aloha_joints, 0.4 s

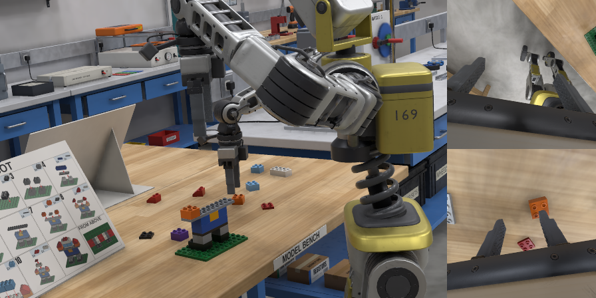R joints 64 86 -86 114 -101 71 -142, 335 -400 59, 0 0 -100, -15 -99 0, 54. L joints 127 69 -88 117 -59 115 -124, 310 290 380, 0 0 -100, 0 -100 0, 110. Torso joints 477. Base. Camera 144 1558 628, 10 -97 -23, -99 -9 -8
[2.210, 1.198, -1.531, 2.041, -1.037, 2.010, -2.170, 1.00, 1.121, 1.496, -1.495, 1.984, -1.758, 1.242, -2.475, 0.49, 0.477, 0.000, 0.000, 0.000]

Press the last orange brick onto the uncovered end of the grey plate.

[2.210, 1.198, -1.531, 2.041, -1.038, 2.010, -2.170, 1.00, 1.084, 1.541, -1.509, 1.912, -1.734, 1.174, -2.623, 0.49, 0.477, 0.000, 0.000, 0.000]
